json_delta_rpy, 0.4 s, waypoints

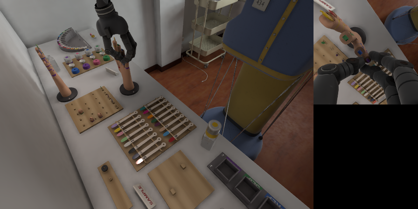R 669 -247 993, -14 2 -99, -77 62 12, 0, tips 0 -12 175, 15 15 179, -15 -2 173. Base. Camera 853 332 1365, -32 -58 -75, -85 53 -5

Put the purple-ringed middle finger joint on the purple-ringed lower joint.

{"arm": {"position": {"x": -1.5, "y": -1.2, "z": -12.5}, "rotation": {"roll": 0.1, "pitch": 0.1, "yaw": 2.0}, "thumb": {"thumb_x": 0.0, "thumb_y": 29.9, "thumb_z": -17.7}, "index": {"index_x": 0.0, "index_y": -30.5, "index_z": -15.2}, "middle": {"middle_x": 0.0, "middle_y": -13.0, "middle_z": -7.0}}}
